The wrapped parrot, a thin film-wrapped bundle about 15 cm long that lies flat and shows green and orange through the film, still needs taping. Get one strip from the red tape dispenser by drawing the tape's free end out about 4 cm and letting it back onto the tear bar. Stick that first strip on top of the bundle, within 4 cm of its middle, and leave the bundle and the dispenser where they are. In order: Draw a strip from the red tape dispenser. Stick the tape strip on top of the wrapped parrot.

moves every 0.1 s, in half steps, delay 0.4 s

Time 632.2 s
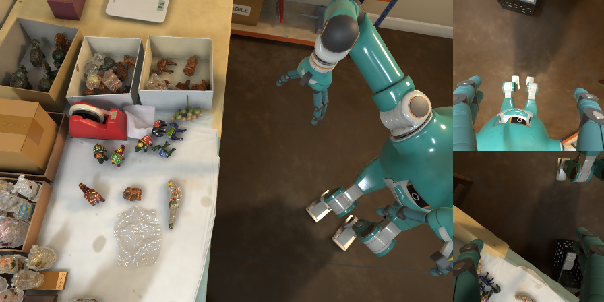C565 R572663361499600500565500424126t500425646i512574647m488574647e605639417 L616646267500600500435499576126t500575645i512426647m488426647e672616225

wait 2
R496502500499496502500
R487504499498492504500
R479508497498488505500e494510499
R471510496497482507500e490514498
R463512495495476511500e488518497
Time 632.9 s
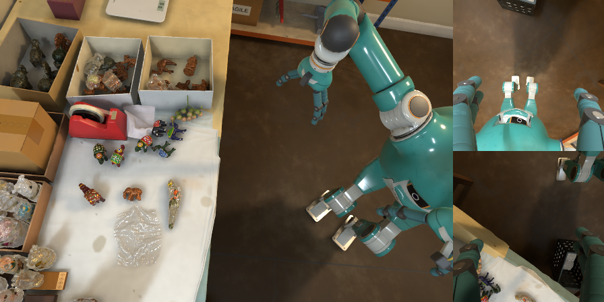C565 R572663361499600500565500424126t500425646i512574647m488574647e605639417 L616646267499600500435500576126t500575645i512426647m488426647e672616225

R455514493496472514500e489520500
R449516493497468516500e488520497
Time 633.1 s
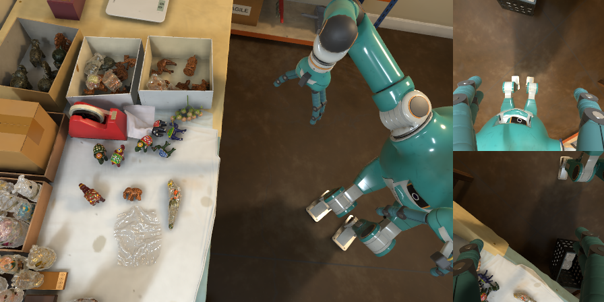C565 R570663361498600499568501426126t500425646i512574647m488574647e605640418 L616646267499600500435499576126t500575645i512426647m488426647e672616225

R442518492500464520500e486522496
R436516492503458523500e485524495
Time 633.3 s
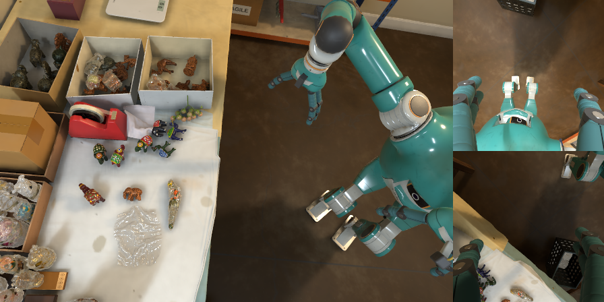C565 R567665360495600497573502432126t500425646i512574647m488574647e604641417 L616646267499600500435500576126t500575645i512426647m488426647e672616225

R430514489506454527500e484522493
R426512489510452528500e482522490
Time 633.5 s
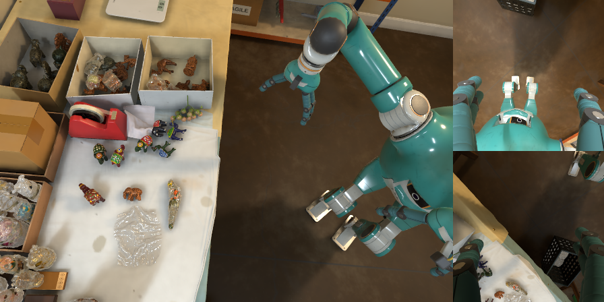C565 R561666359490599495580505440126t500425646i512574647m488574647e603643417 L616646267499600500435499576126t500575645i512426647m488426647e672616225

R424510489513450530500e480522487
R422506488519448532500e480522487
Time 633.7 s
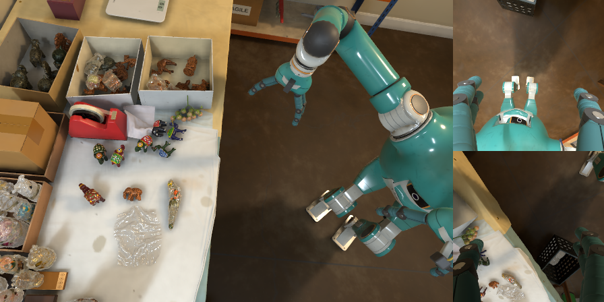C565 R555668358483598494587512453126t500425646i512574647m488574647e601646416 L616646266499600500435499576126t500575645i512426647m488426647e672616225

R421500487524448535500e480516485
R420494489528448536500e479514482
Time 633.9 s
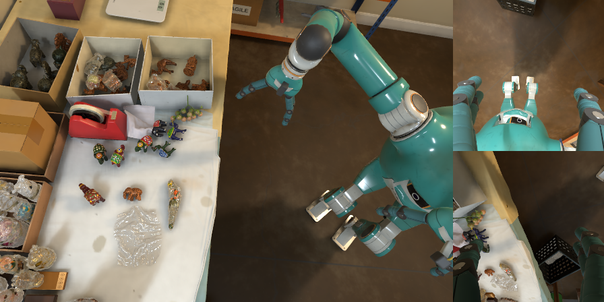C565 R547670357475597492593521469126t500425646i512574647m488574647e599648416 L616646267499600500435500576126t500575645i512426647m488426647e672616225

R423488491532448536500e481512483
R425482491539450537500e482506481
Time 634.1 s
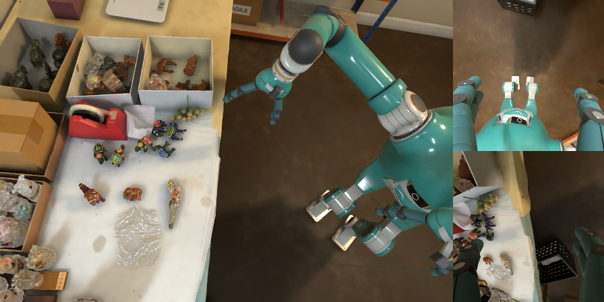C565 R538670356466594492594533488126t500425646i512574647m488574647e597650414 L616646266499600500435499576126t500575645i512426647m488426647e672616225

R430476491542452534500e484504482
R433470493545456533500e484504482
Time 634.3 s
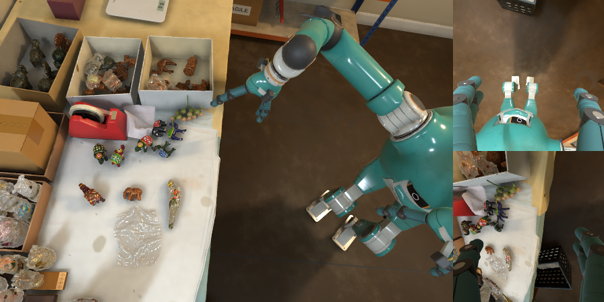C565 R529670355456590494589545510126t500425646i512574647m488574647e595652412 L616646267499600500435499576126t500575645i512426647m488426647e672616225

R441466496545460533500e486502483
R445464496547464532500e489502486
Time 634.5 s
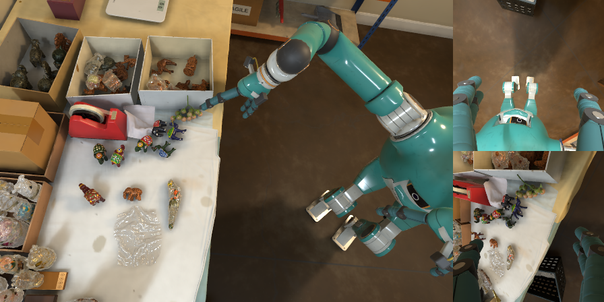C565 R521669354446584495579553532126t500425646i512574647m488574647e593653410 L616646266499600500435500576126t500575645i512426647m488426647e672616225

R452464499547470527500e488498484
R459460499544474524500e492494488
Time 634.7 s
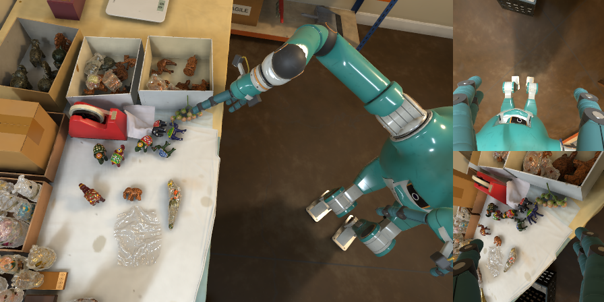C565 R513666353437577498565554554126t500425646i512574647m488574647e591654408 L616646266499600500435500576126t500575645i512426647m488426647e672616225

R465464500539478521500e493498490
R471468501536482518500
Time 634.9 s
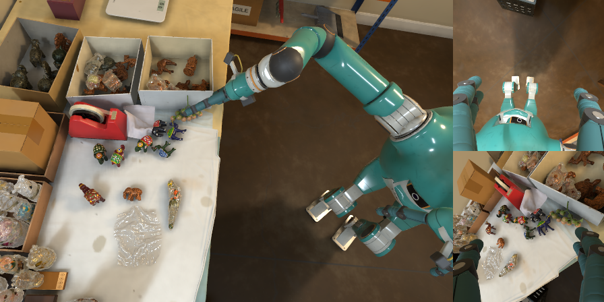C565 R506662353428569501549550571126t500425646i512574647m488574647e589654406 L616646266500600500435500576126t500575645i512426647m488426647e672616225

R478470501530486515500
R484476502523490512500
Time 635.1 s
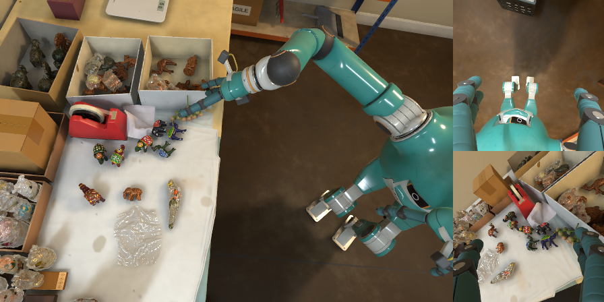C565 R501657353422562505537540584126t500425646i512574647m488574647e588653404 L616646267499600500435500576126t500575645i512426647m488426647e672616225

R488484501516492507500
R493492501511496505500
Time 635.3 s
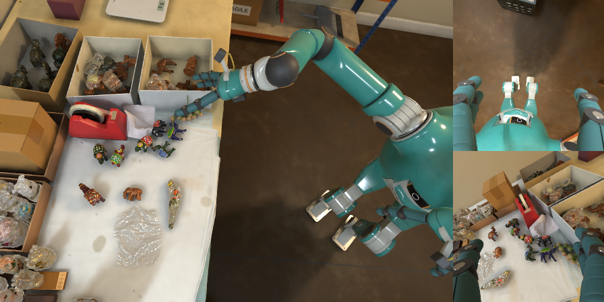C565 R497653353417555507527530591126t500425646i512574647m488574647e587653403 L616646267499600500435500576126t500575645i512426647m488426647e672616225

hold
hold
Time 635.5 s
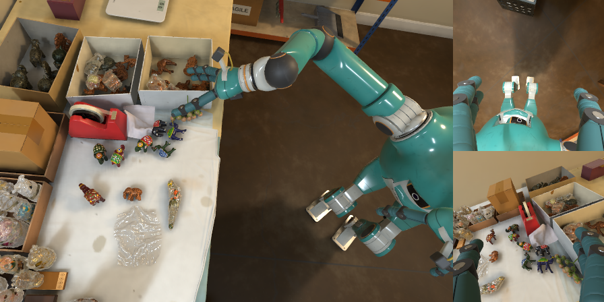C565 R495650353414550508521521595126t500425646i512574647m488574647e587652402 L616646266500600500435500576126t500575645i512426647m488426647e672616225

hold
R486504503504498502500t500507500i500493500m500493500
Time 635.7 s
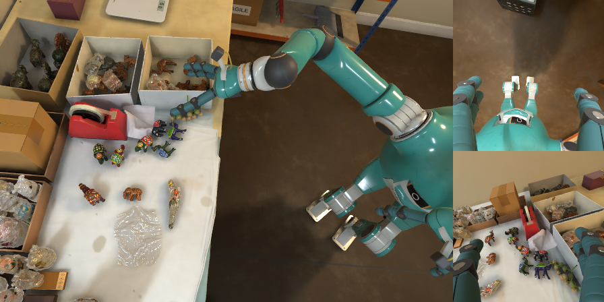C565 R494648353413548509519516597126t500425646i512574647m488574647e587651402 L616646266500600500435500576126t500575645i512426647m488426647e672616225

R470510504507496503500t500512500i500488500m500488500
R456518505512494503500t500511500i500489500m500489500
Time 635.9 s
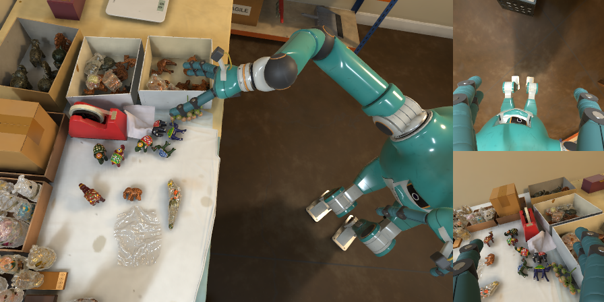C565 R494648353412547509518515597126t500425646i512574647m488574647e587651402 L616646266500600500435500576126t500575645i512426647m488426647e672616225

R447522505515494505500t500509499i500490499m500490499
R444524504516492507500t500507500i500489500m500489500
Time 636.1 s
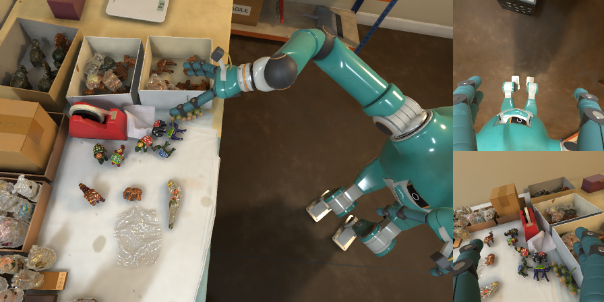C565 R494648353412547509518515597126t500425646i512573647m488573647e587651402 L616646266499600500435500576126t500575645i512426647m488426647e672616225

R441524505516492507500t500506500i500489500m500489500
R443526506517492505500t500506500i500488500m500488500
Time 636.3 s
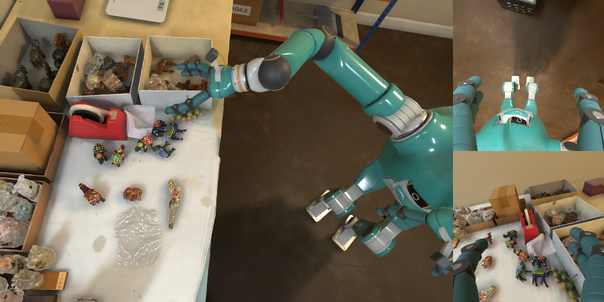C565 R489650354411545509516512598113t500434646i512564647m488564647e587651401 L616646266499600500435500576126t500575645i512426647m488426647e672616225

R444528504519492506500t500507500i500489500m500489500
R444528504519492506500t500507500i500489500m500489500
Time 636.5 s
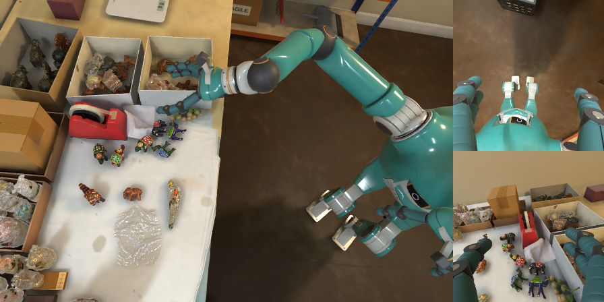C565 R483652354410543510514506599102t500439646i512559647m488559647e586649400 L616646266499600500435500576126t500575645i512426647m488426647e672616225

R443530506519494506500t500508500i500495500m500495500
R445532506518494508500t500509500i500495500m500495500
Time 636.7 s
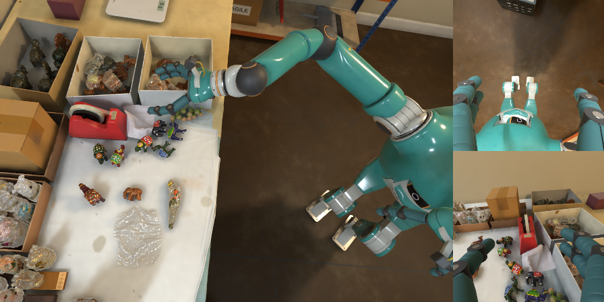C565 R477655355409540510511500599092t500443646i512552647m488552647e586647398 L616646267499600500435500576126t500575645i512426647m488426647e672616225

R446534505521492507500t500509500
R447536505523492508500t500498500i500499500m500499500
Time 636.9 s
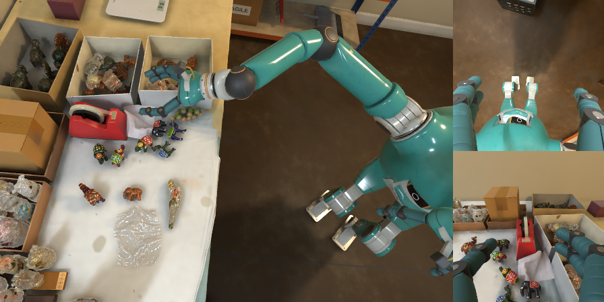C565 R471658355408537510508492599081t500447646i512545647m488545647e585644394 L616646266499600500435500576126t500575645i512426647m488426647e672616225

R450538504523494508500t500502499i500495499m500495499
R456538505521494507500t500500499i500499500m500499500
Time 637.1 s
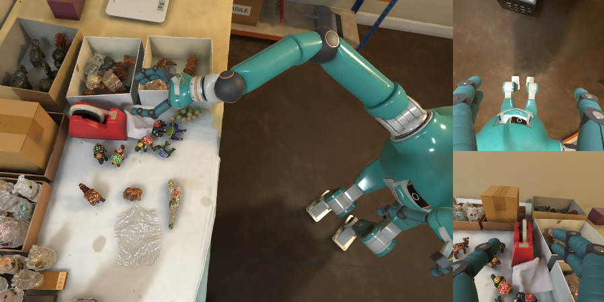C565 R465660356407534511506485599072t500452646i512541647m488541647e583642389 L616646267499600500435500576126t500575645i512426647m488426647e672616225

R463534504519496506500t500506500i500497500m500497500
R474526504515498505500t500503500i500501500m500501500
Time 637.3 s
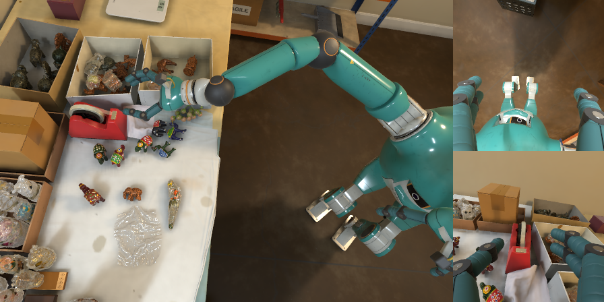C565 R459664357406531511504477597065t500457646i512539647m488539647e582640384 L616646267499600500435500576126t500575645i512426647m488426647e672616225

R482520501512498503500t500503500i500499500m500499500
R491510500t500502500i500501500m500501500
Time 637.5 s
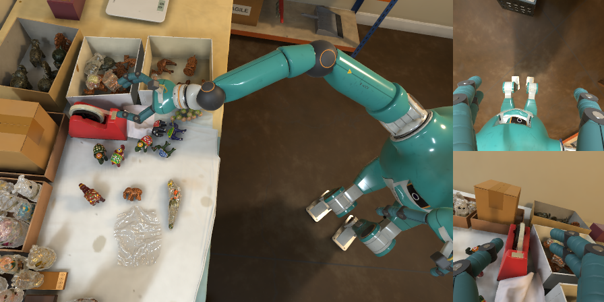C565 R453668357404527511503469595064t500456645i512537646m488537646e580641377 L616646267499600500435500576126t500575645i512426647m488426647e672616225

hold
hold
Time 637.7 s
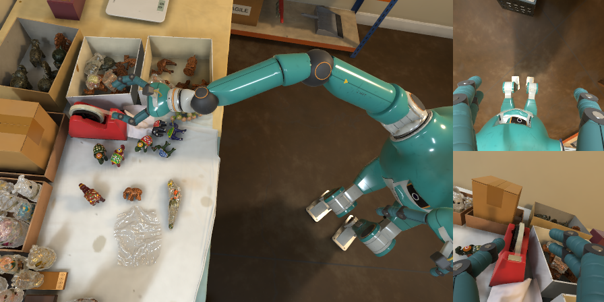C565 R450671358404524512502463593061t500458645i512537647m488537647e578643371 L616646267499600500435500576126t500575645i512426647m488426647e672616225

hold
R500498500 L500504500
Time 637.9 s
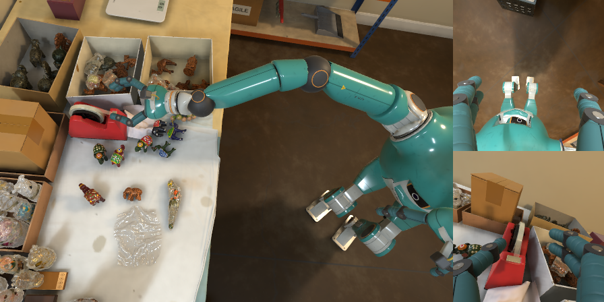C565 R448672358403523512502459591060t500460645i512537647m488537647e576646368 L616646266499600500435500576126t500575645i512426647m488426647e672616225

Re501502503 L498510499e491520496
R500498500e502506505 L498516499e485534494
Re500510509 L498522499e485538494
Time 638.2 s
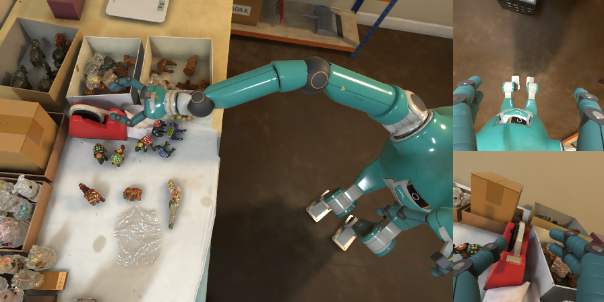C565 R448672358403523512502459591059t500461645i512537647m488537647e576646368 L616646266499600500435500576126t500575645i512426647m488426647e672616225

R500496500e501512512 L500526500e487538494
Re501516512 L500530500e485544494
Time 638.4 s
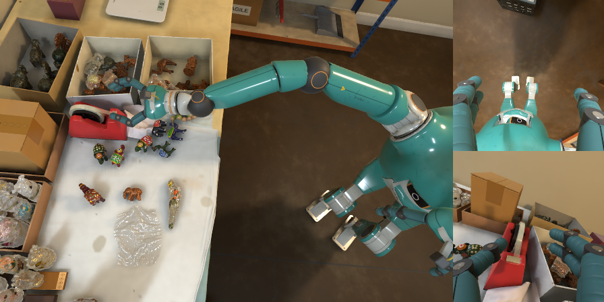C565 R448672358403523512502459591059t500461645i512537647m488537647e576646368 L616646267499600500435500576126t500575645i512426647m488426647e672616225

R500496500e501522512 L498534499e485548494
Re501526513 L500538500e485550494
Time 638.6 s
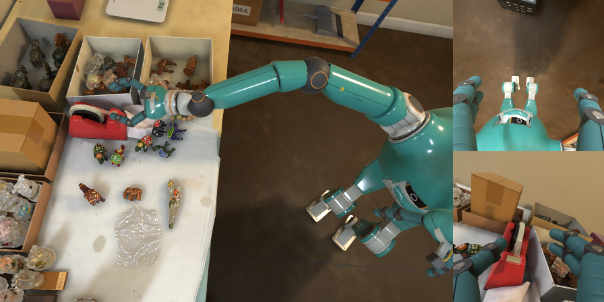C565 R448672358403523512502459591059t500461645i512537647m488537647e576647368 L616649266499600500435499576126t500575645i512426647m488426647e670620224

Re501530513 L502540501501500498500e484554493
R500496500501498503500e499532513 L500542500e484552493
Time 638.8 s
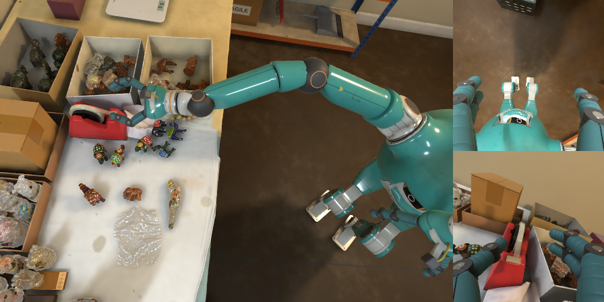C565 R448672358403523512502459591059t500461645i512537647m488537647e576648369 L616652266499600500435499576126t500575645i512426647m488426647e669624223

Re499536513 L498542499e486550492
Re498540510 L500542500e490546493
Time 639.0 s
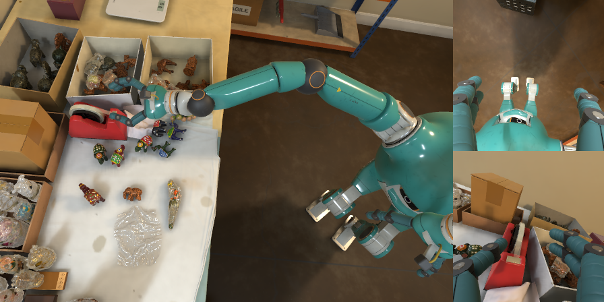C565 R448672358404523512502459591059t500461645i512537647m488537647e576650370 L615656266499600500435499576126t500575645i512426647m488426647e667629222

R498498499e495542507 L500540500e492542494
Re496540505 L500538500e492540492
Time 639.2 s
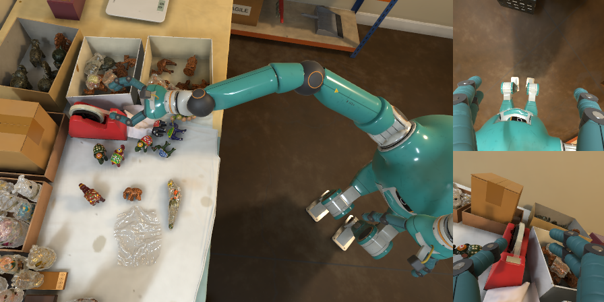C565 R448672358403523512502459591059t500461645i512537647m488537647e576654371 L616660266500600501435499576126t500575645i512426647m488426647e665635221

Re495536502 L502536501e492538492
Re496534500 L502534501e493534495
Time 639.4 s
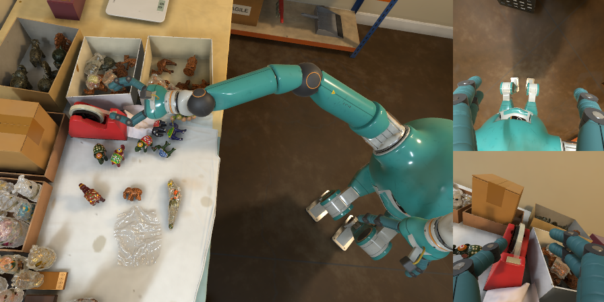C565 R448672358403523511501459591059t500461645i512537647m488537647e576658373 L615665266500600501435499576126t500575645i512426647m488426647e664640220

Re496530498 L500530500e495530496
R500500500e496524498 L500524500e495524496
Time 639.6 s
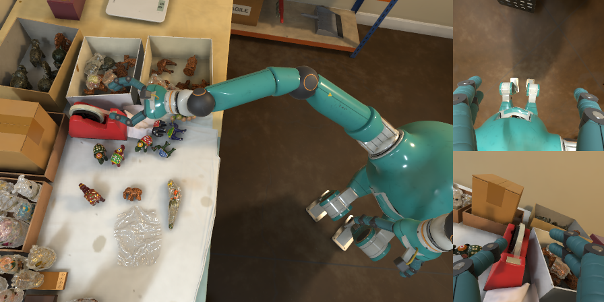C565 R448672358403523511501459591059t500461645i512537647m488537647e576662374 L615669266500600501435499576126t500575645i512426647m488426647e663645220

Re496518498 L501516503499500502500e497518497
L501512503e498510499
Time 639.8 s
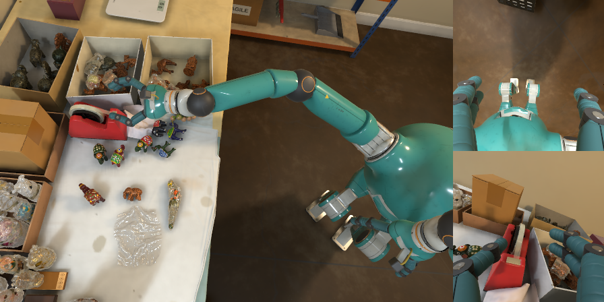C565 R448672358403523511501459591059t500461645i512537647m488537647e575666374 L616673266500600501435499576126t500575645i512426647m488426647e662649219

R498502499 L502508501e498506499
hold
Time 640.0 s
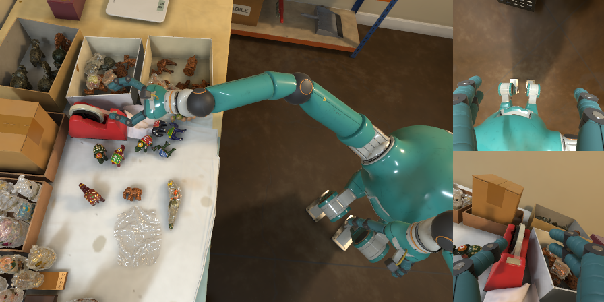C565 R448672358403523511501459591059t500461645i512537647m488537647e575669374 L616676266500600501435500576126t500575645i512426647m488426647e661653218

hold
hold
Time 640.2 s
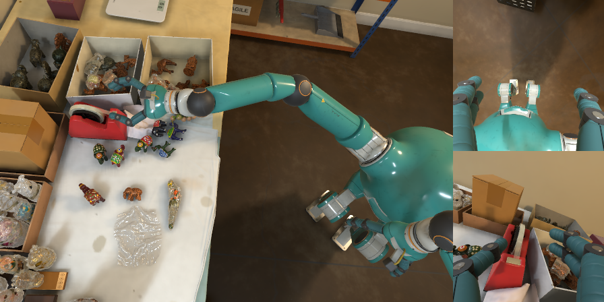C565 R448672358403523511501459591059t500461645i512537647m488537647e575671374 L616678266499600500435499576126t500575645i512426647m488426647e661655218

hold
hold
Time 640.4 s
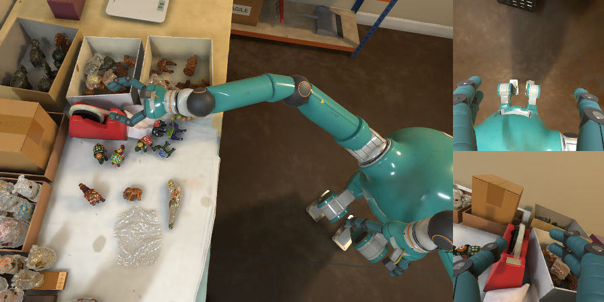C565 R448672358403523512501459591059t500461645i512537647m488537647e575672374 L616678267499600500435499576126t500575645i512426647m488426647e661655218

L500500500
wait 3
R491506500t500507500i500493500m500493500
R480512500499500502500t500512500i500488500m500488500
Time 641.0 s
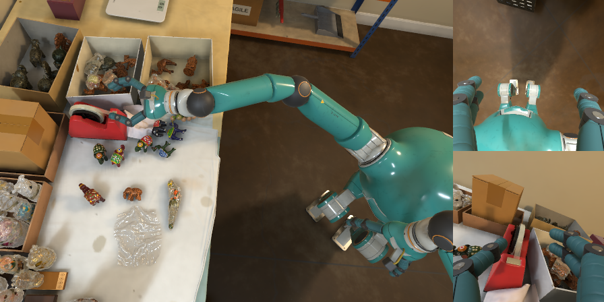C565 R448673358403523512501459591059t500461645i512537647m488537647e575672374 L616678266499600500435499576126t500575645i512426647m488426647e661655218

R471518501498500504500t500512500i500488500m500488500
R469520502498500505500t500511500i500489500m500489500
R470524500t500504499i500497499m500497499
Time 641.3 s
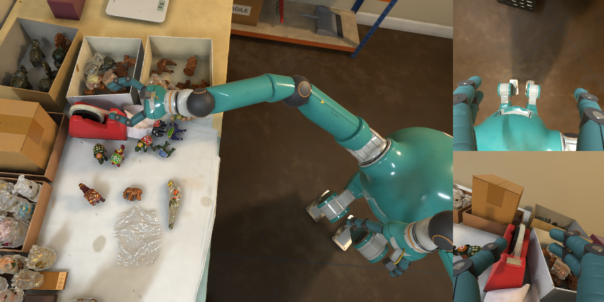C565 R448673358403523512501459591059t500461645i512537647m488537647e575672374 L616678266499600500435499576126t500575645i512426647m488426647e661655218

R472526499498498504500t500503500i500497500m500497500
R480526500t500503500i500498500m500498500
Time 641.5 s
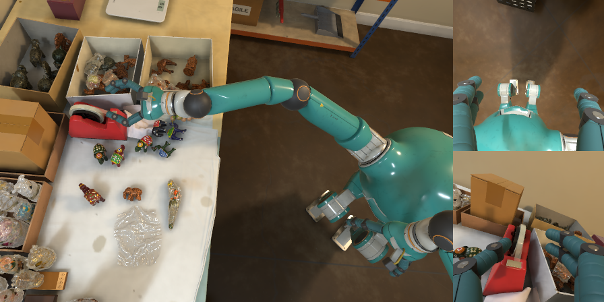C565 R445674358403522511502460591044t500469646i512530647m488530647e574672371 L616678266499600500435499576126t500575645i512426647m488426647e661655218

R488526503497500501500t500507498i500495499m500495499
R494520499t500501500i500499500m500499500
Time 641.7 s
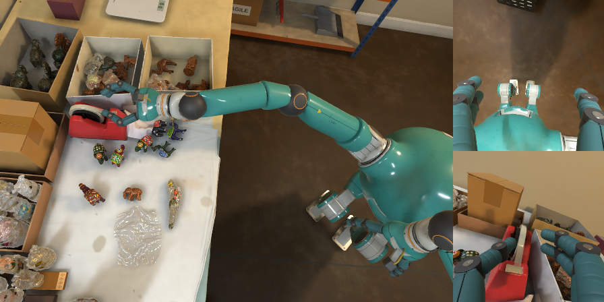C565 R442676358403520511502460592032t500475645i512524647m488524647e572674367 L616678266499600500435499576126t500575645i512426647m488426647e661655218

R496514498t500504499i500496499m500496499
R498510499t500499500i500500501m500500501
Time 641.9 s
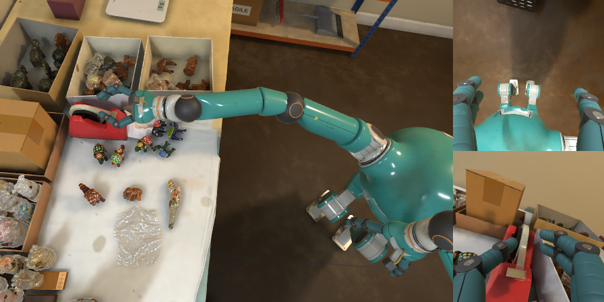C565 R439679358402519510502461592030t500476645i512523646m488523646e570677362 L616678266499600500435499576126t500575645i512426647m488426647e661655218

R499504502t500498501
hold
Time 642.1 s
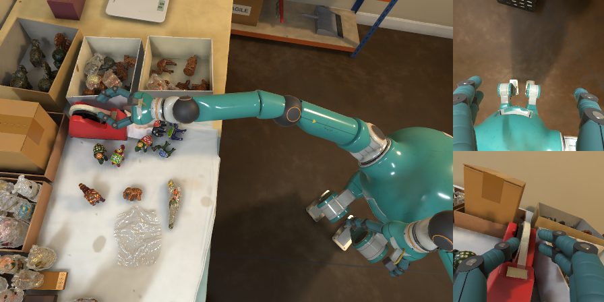C565 R438681358402519510502462592024t500480644i512521646m488521646e569679361 L616678266499600500435499576126t500575645i512426647m488426647e661655218

hold
R501502498t500503500i500496500m500495500
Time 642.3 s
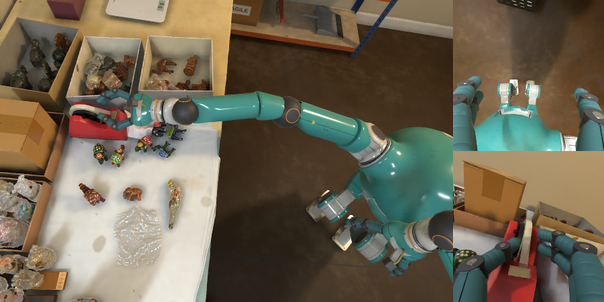C565 R438683358402519510502462592022t500480644i512520646m488520646e569680360 L616678266499600500435499576126t500575645i512426647m488426647e661655218

R501504498t500505500i500495500
R501504498i500494500m500494500
Rt500505500i500494500m500494500
